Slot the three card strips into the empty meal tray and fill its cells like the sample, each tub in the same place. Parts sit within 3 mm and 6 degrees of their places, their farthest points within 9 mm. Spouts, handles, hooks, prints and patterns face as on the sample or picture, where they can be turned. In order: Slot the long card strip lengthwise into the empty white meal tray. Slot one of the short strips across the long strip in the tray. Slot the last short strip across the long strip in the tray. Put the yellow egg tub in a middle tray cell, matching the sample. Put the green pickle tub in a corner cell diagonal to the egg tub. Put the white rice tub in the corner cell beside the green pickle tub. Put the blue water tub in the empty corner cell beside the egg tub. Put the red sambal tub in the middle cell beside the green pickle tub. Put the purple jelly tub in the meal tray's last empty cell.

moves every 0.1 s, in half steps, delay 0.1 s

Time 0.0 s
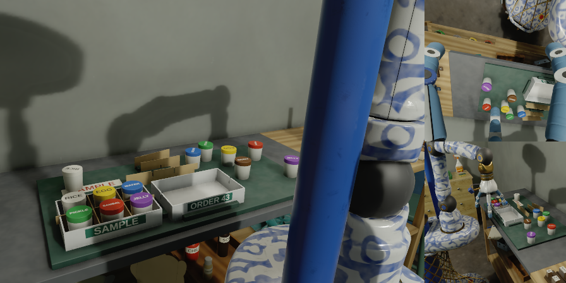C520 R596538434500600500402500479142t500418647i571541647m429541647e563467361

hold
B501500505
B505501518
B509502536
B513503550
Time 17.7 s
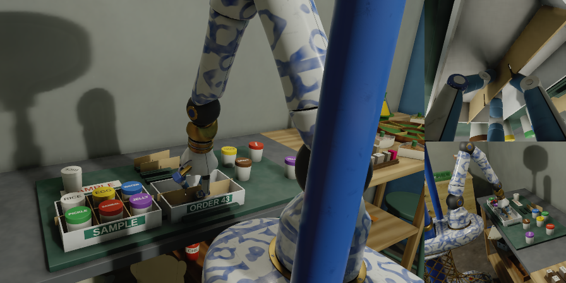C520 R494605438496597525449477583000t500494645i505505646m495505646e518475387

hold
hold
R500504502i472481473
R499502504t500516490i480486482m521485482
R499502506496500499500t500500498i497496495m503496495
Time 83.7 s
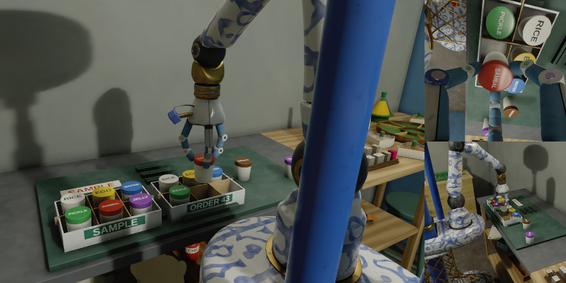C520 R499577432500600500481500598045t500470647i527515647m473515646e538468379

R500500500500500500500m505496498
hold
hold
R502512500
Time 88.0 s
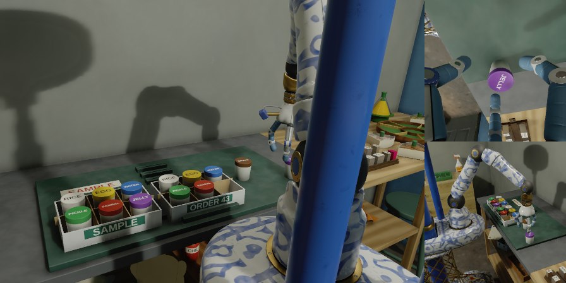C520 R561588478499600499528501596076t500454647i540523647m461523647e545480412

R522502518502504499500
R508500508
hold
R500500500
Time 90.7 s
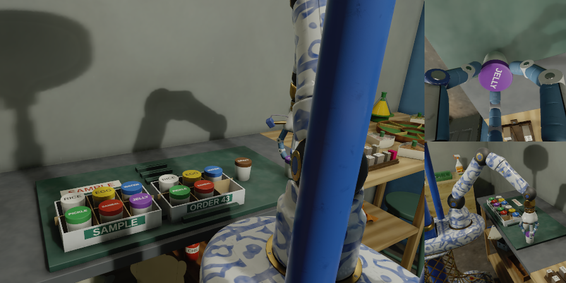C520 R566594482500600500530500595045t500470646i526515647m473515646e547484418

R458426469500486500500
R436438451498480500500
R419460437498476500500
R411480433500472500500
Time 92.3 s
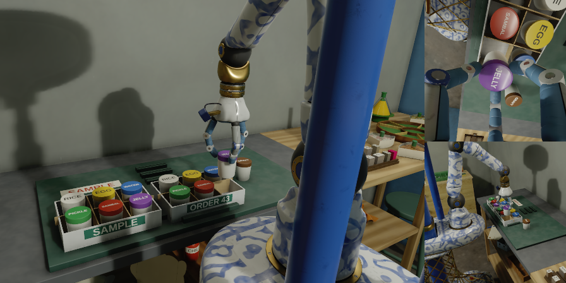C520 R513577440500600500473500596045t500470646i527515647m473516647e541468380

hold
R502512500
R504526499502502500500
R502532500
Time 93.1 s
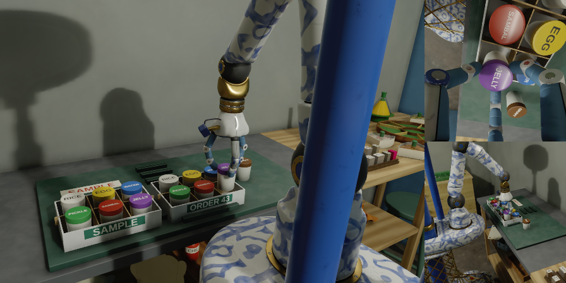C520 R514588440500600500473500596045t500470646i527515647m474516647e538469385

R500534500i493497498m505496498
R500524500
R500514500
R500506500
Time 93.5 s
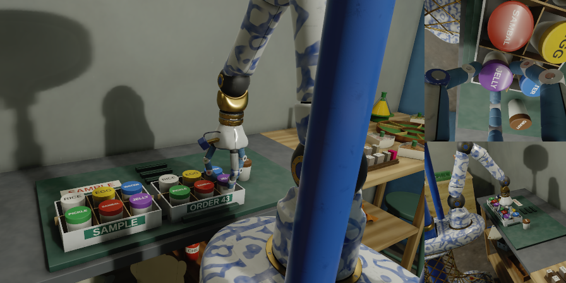C520 R514595440500600500474500597045t500470646i527516647m473516646e535471390

hold
hold
Rt500503500i496497499m504498499
R500498500t500501500i498499500m501499500
Rt500499500i501500500m499500500
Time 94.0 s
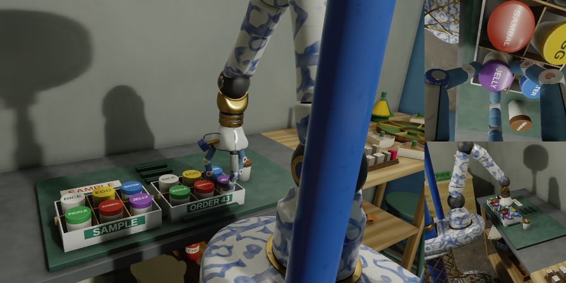C520 R514595440500600500474500597045t500470647i527516647m473516646e535471391

R500498500i501501500m499501500
Rt500498500i502501500m498501500
Rt500498500i502501500m498501500
Rt500497500i503502500m497502500
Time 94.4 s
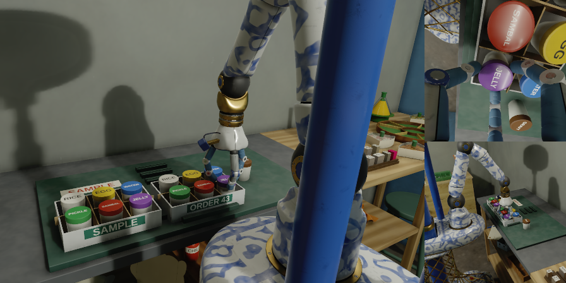C520 R514595440500600500474500597049t500469647i528516647m472516647e535471391

Rt500497500m498501500
R500498500i501501500
R500488500t500493500i505503500m495503500
R498470500t500488500i509505500m491506500
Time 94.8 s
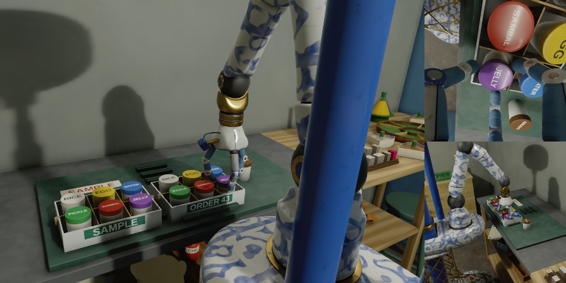C520 R514594440500600500474500597055t500465647i531518647m469518647e535471391

R493442496t500484500i514508500m486508500
R485418492t500485500i514508500m486508500
R472408487
R461408482
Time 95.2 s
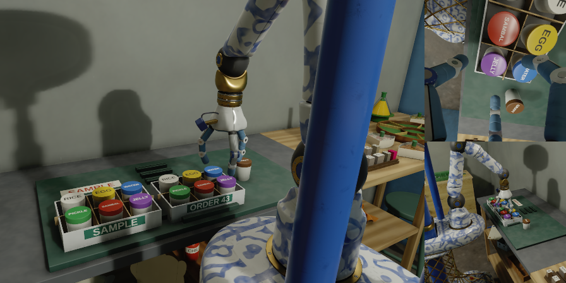C520 R511580439500600501474499597088t500448647i545526647m455526647e539469382

R457418481
R458434479
R461456482
R466474486
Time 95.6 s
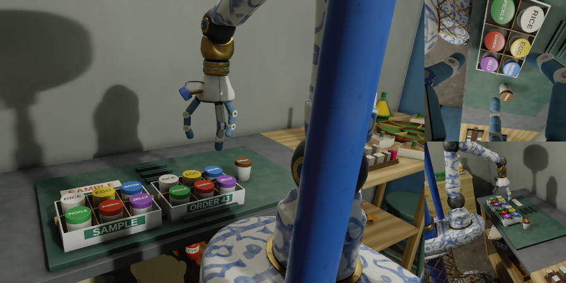C520 R502563435500600501474499597094t500445647i548528647m452528647e543467373

R478490490498500500500
R487498495
hold
hold
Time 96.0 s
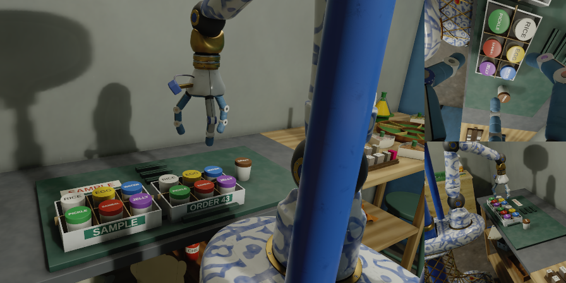C520 R498561433500600500474500597094t500445647i548528647m452528647e542467373

hold
hold
hold
hold
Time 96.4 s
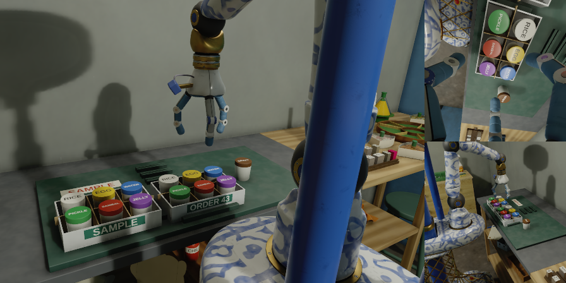C520 R498561433500600500474500597094t500445647i548528647m452528647e542467373

hold
hold
hold
hold
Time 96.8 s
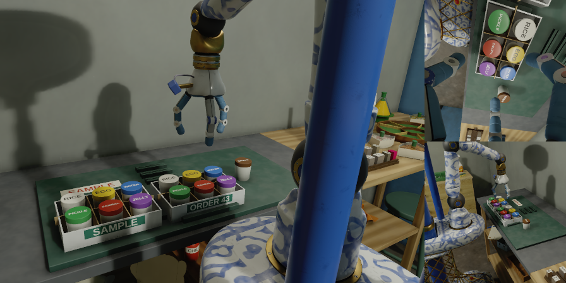C520 R498561433500600500474500597094t500445647i548528647m452528647e542467373

done
